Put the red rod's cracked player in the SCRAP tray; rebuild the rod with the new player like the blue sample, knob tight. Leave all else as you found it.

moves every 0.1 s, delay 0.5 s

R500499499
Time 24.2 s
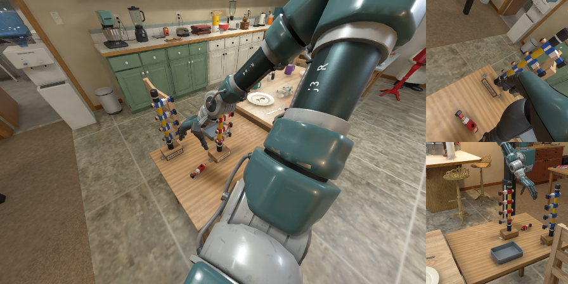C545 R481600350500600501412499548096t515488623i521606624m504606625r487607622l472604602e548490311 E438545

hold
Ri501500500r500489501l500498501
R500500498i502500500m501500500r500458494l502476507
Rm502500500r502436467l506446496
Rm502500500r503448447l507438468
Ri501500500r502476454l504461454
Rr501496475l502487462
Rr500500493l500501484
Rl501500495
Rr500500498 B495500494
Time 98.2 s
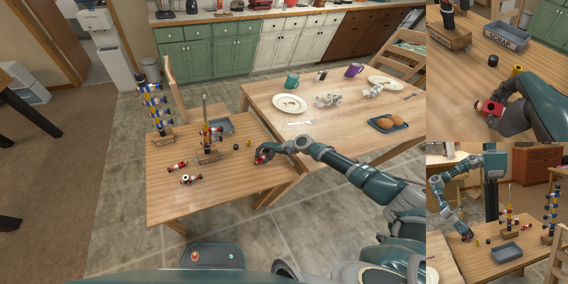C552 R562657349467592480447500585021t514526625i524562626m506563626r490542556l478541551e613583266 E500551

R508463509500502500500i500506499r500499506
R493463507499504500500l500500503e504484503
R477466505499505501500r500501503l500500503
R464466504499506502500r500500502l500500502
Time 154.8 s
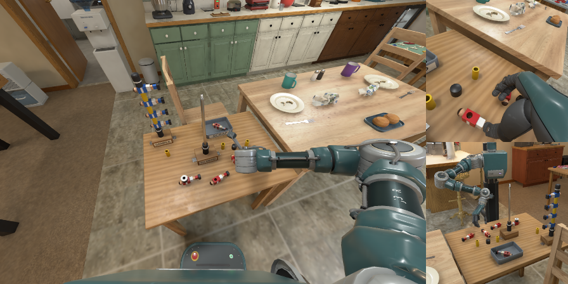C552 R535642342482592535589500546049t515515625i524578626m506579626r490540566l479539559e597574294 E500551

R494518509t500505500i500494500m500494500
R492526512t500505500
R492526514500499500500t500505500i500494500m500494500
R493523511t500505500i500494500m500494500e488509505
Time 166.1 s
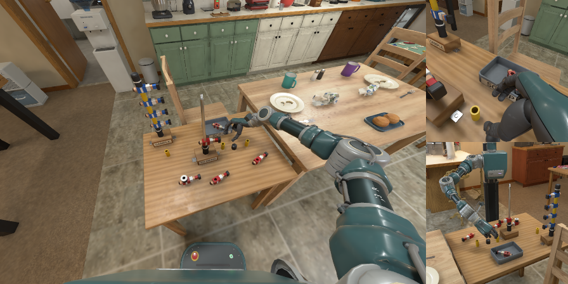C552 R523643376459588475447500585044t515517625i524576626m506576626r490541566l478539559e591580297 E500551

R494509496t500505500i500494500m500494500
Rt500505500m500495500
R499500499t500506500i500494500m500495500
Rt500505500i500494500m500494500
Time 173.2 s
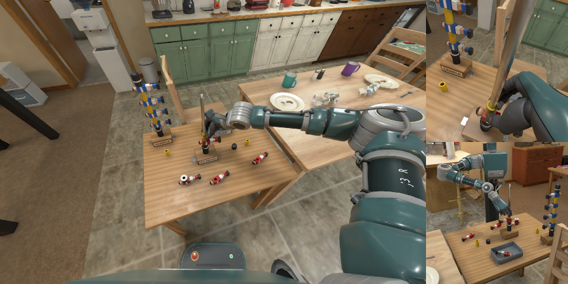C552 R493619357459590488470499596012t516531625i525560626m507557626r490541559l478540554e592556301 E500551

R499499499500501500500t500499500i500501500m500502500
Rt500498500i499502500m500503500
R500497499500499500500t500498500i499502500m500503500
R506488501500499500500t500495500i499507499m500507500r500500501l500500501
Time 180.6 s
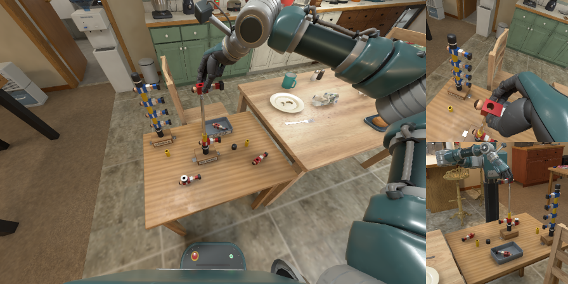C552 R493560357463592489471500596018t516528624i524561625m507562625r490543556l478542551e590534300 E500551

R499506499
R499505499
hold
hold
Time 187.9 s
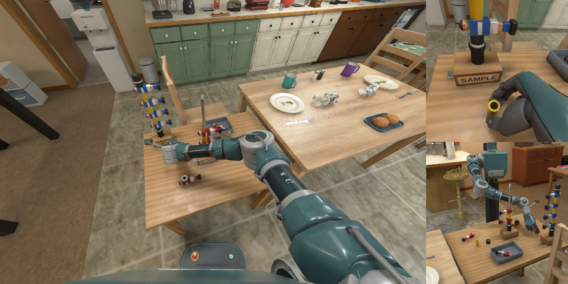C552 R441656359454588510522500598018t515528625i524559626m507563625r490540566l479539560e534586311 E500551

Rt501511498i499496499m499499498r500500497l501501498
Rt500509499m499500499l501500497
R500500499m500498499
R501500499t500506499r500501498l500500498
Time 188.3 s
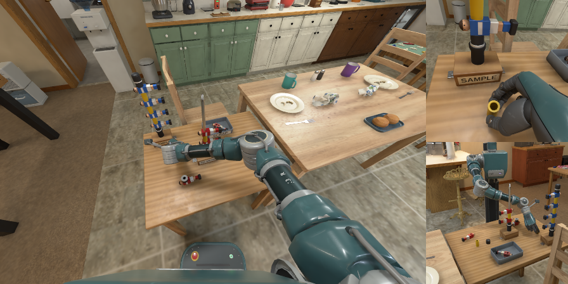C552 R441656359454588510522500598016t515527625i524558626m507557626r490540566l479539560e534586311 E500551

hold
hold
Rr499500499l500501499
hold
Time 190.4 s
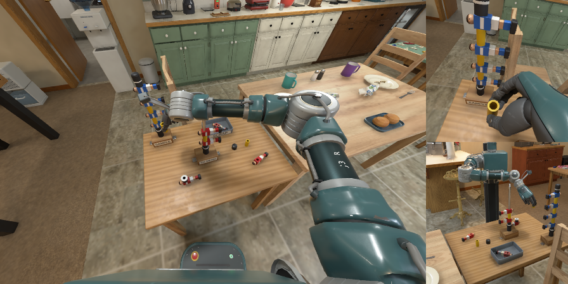C552 R453598356453588494488500599014t514529625i524558626m506558625r490542560l478540554e560554316 E500551

R535456500500496500500
R540460500500495500500i499495498m500499500r500500499l501500499
R544465500500495500500
R542471501500495500500e528494483
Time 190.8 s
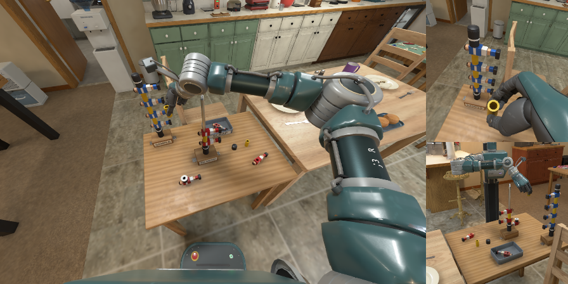C552 R463576356454588491481500598014t514529625i524558626m506558625r490542560l478540554e570543312 E500551

R537478500500495500500
R527490500500496500500
R515505499
R506512499
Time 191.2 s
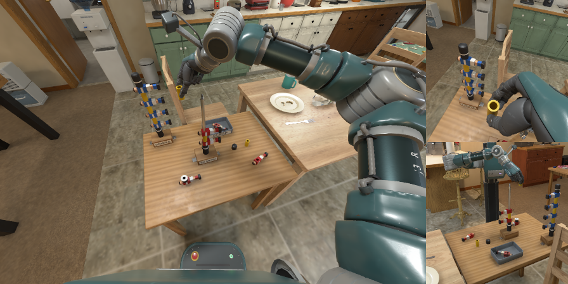C552 R479560356454588488475500597014t514529625i523558626m506558625r490541559l479540553e582539306 E500551

hold
R499502499500500499500
hold
hold
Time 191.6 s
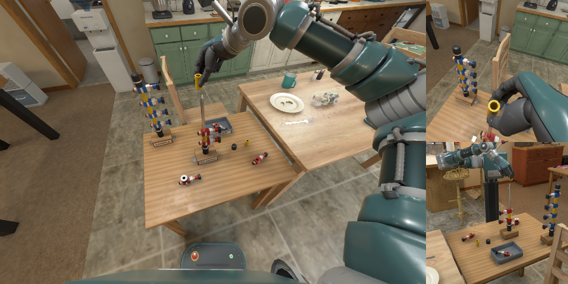C552 R492555357455588486471500596014t514529625i523558626m506558625r490541559l479540553e590539301 E500551

R499501499
R498503499499500499500
R498505499
R498505499499500499500
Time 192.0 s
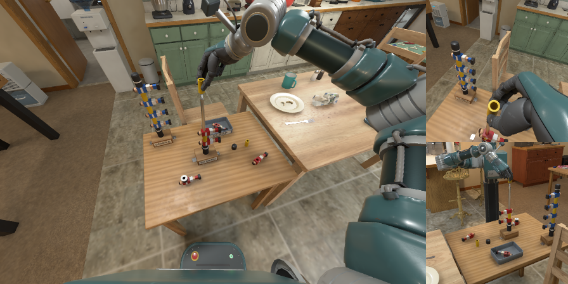C552 R492557357455588486470500595014t514529625i523558626m506558625r490541559l479540553e591540301 E500551

R499505499
R499505499
R499506499
R499506498
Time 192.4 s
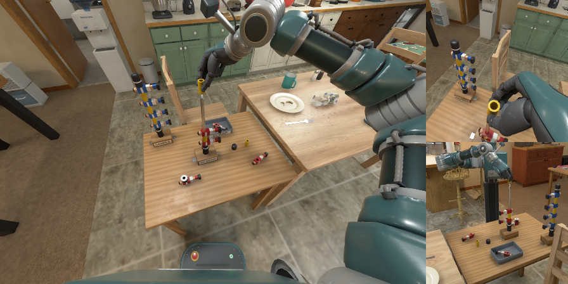C552 R492558357456589485470501595014t514529625i523558626m506558625r490541559l479540553e590540301 E500551

R499504498
hold
hold
hold
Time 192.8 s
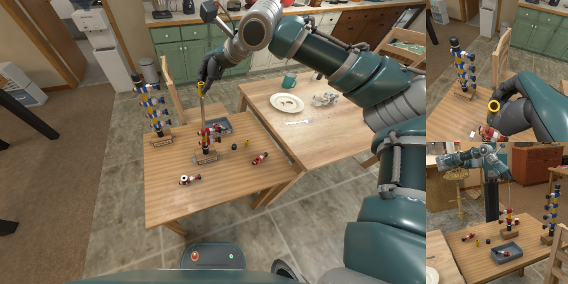C552 R492561357457589485470502595014t514529625i523558626m506558625r490541559l479540553e590541301 E500551

hold
hold
R498500499
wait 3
R499506498
R499515498
R499530499
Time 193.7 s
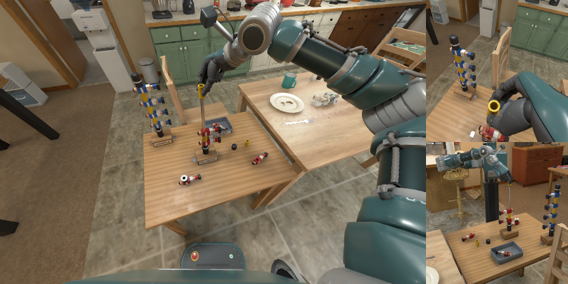C552 R492562357456589485470502595014t514529625i523558626m506558625r490541559l479540553e590542301 E500551

R499542499e504518499
R499552499e505520498
R499555498
R499555498
R499550498
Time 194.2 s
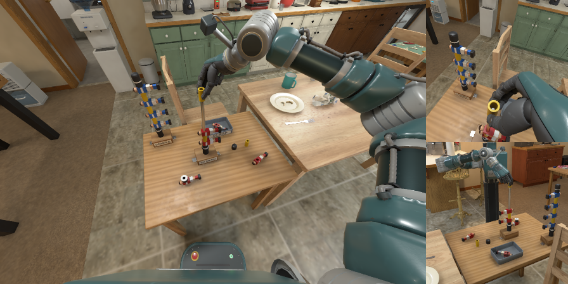C552 R492568357457589485470502595014t514529625i523558626m506558625r490541559l479540553e591545301 E500551

R499538498
R499525498
R499513498
hold
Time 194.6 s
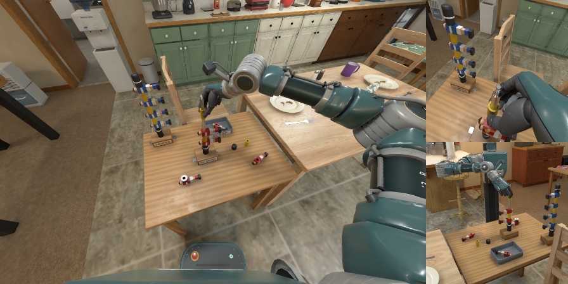C552 R492591357457589484470502595014t514529625i523558626m506558625r490541559l479540553e593554300 E500551

hold
hold
R499499499500499500500t501503499i500497499m500499499
R499499499500498500500t500499500i500499500m500499500
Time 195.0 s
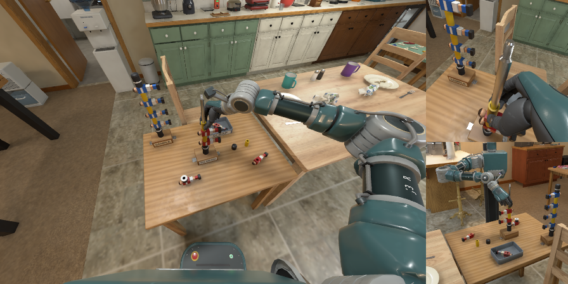C552 R492603356457589485470502595014t514530624i524559626m506559625r490541559l479540553e593561299 E500551

R499498499500499500500i500501500m500501500
R499498499500501500500t500498500i500502500m500502500
Rt500498500i500502500m500503500
R500497499500499500500t500497500i500503500m500503500
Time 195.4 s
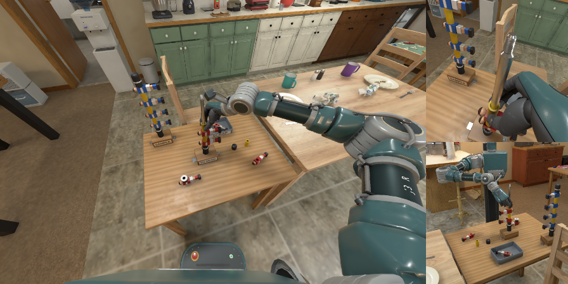C552 R492603356457589484470502595014t514530624i524559626m506559625r490541559l479540553e593561299 E500551

R506490501500499500500t501493500i499510500m500510500r500500502l500500502
R513481504501501500500t501488500i500515499m500514500l500500503e507489495
R519474505t501488500i500515499m500515500e511484492
R523475504t500493500r500500502l500500503e514488489
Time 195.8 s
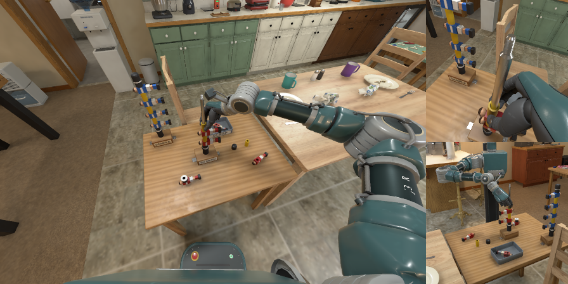C552 R492602356457589484470502595018t514527624i524561626m506561625r490541559l479540553e593561300 E500551

R528490502500498499500t500498500
R533508500500497499500r500500502
R538522498500496499500r500500502l500500501
R541530497500495499500l500500501
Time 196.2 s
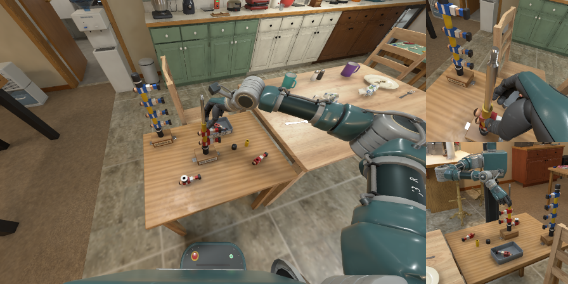C552 R497596358456589485470501595042t515517624i524574625m506574626r490541561l479540556e596557297 E500551

R543533496501495499500r500500502
R543534496501494499500e518511475
R542534496501494499500l501499501
R541535496501493499500r500499501
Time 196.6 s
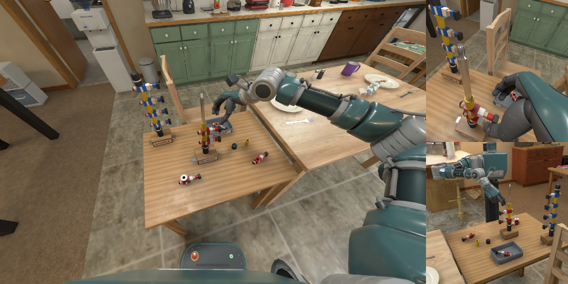C552 R511596359458589484467502594049t515515624i524579625m506579626r490541563l478540558e603557290 E500551

R540536496501493499500
R540536497501493499500r500499501
R540536496501492499500
R540536496501492499500
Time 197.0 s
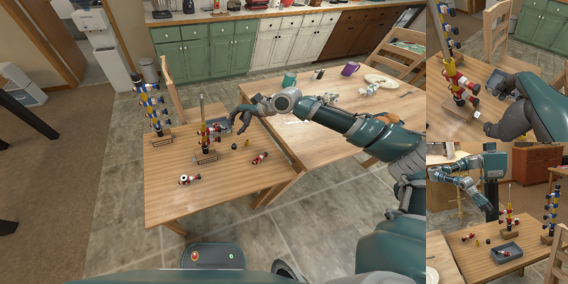C552 R529611358461590481459501591049t515515624i524579625m506579626r490541565l478540559e611563281 E500551

R540535496502492499500
R538534496502493498500e500511495
R532528496502494498500e499508498
R523519498501496499500
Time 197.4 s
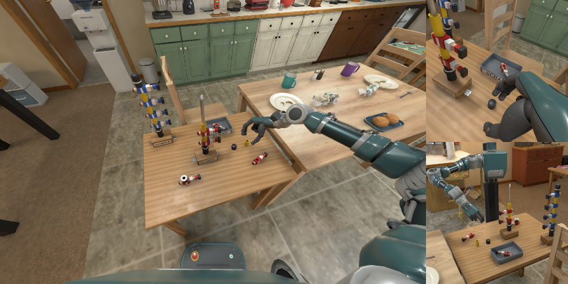C552 R546627356464591478450501587049t515515624i524579625m506579626r490540566l479539559e613569274 E500551

R512510498501498499500
hold
hold
R499499500
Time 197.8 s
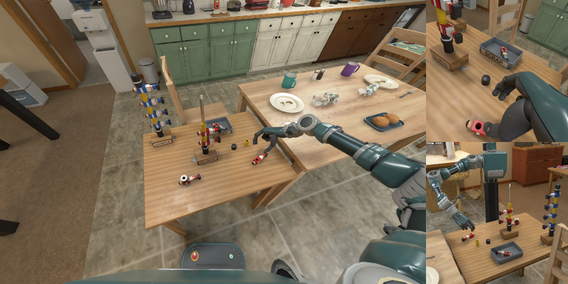C552 R562641355468592476442500581049t515515624i524579625m506579626r490540566l479539559e614574272 E500551

hold
hold
R495508495t500503500i500497500m500497500
R490517492t500505500i500495500m500495500
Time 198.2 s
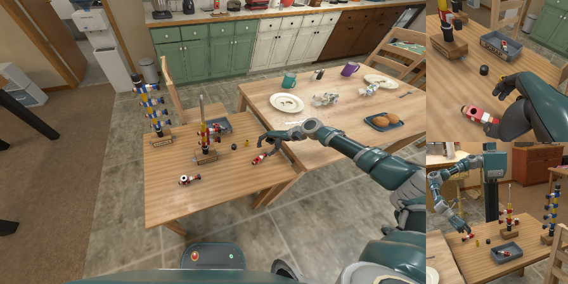C552 R565643355469592477440500580049t515515624i524579625m506579626r490540566l479539559e613575272 E500551

R487525489t500505500m500495500
R487526489t500505500i500495500m500495500
R488523490500500501500t500504500i500496500m500495500
R491517492t500504500i500496500m500495500
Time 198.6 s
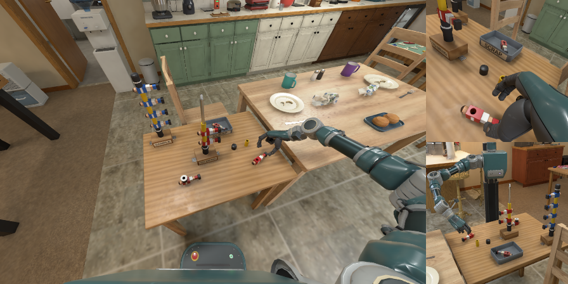C552 R565645354469592477440500580048t515515624i524578625m506578626r490540566l479539559e613575272 E500551

R495509495t500504500i500496500m500495500
Rt500505500i500496500m500495500
Rt500505500i500496500m500495500
R499499500t500505500i500496500m500495500
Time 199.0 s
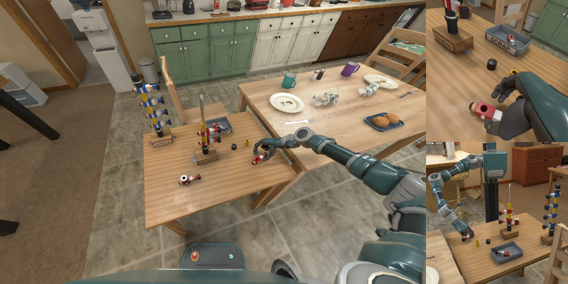C552 R560655350469592476440500580036t515521625i524572625m506572626r490540566l479539559e612580271 E500551

Rt500505500i500496500m500495500
Rt500501500i500496500m500497500
Ri500496500m500500499
Rt500503499i499500500m500498499
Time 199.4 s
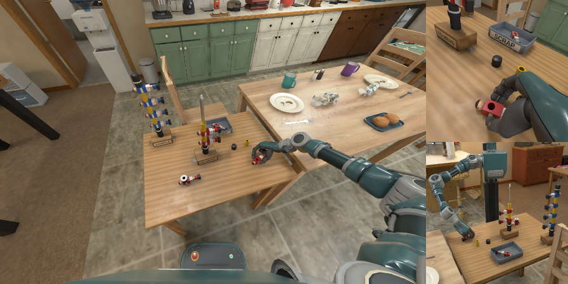C552 R559658349468592476440500580025t515526625i524567625m506565626r490540566l479539559e612581271 E500551

Rt501509498i500499499m500496498
Rt501513497i499497499m500493498r500500497l500500498
R499497499t501515496i499494498m500492497
R499487499r500500497l501500497
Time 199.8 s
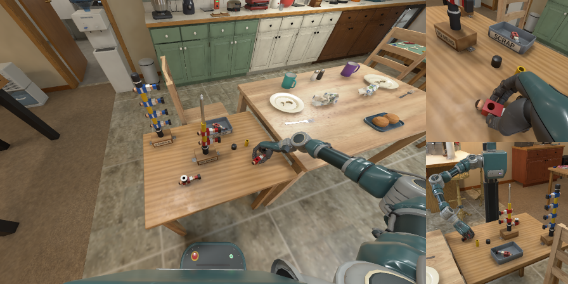C552 R559658349468592476440500580021t515527625i524563625m506563626r490540566l479539559e612581271 E500551

R498474499r500500497
R493462499r500500497l501501498e508480497
R488457499r500500497l500500498
R480454500500500499500
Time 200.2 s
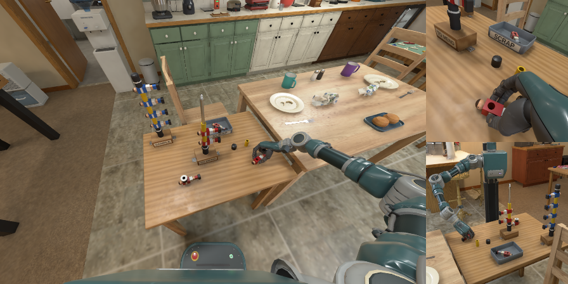C552 R559657349468592476440500580019t515529625i523564625m506563626r490540564l479539558e612581271 E500551

R473454500r500500497l500500498
R470453500500501500500
R469454500
R469454500500501500500r499501498l500501498
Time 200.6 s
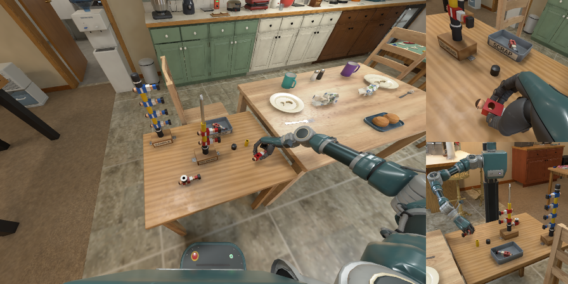C552 R557644350468592477440499580018t515530624i523563625m506563626r491540561l479540555e615574270 E500551

R468455501e496486512
R468454501499501500500e494484515
R468454500499502500500
R469455500500502500500r500502499l500501499
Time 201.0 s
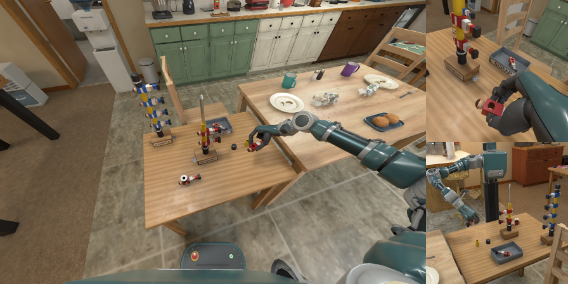C552 R547627350468592477441500581018t515530624i523563625m506563626r491540558l479540553e616569271 E500551

R470455500500503500500
R470454501500503500500
R470453501500504500500e489480518
R470453500500505500500
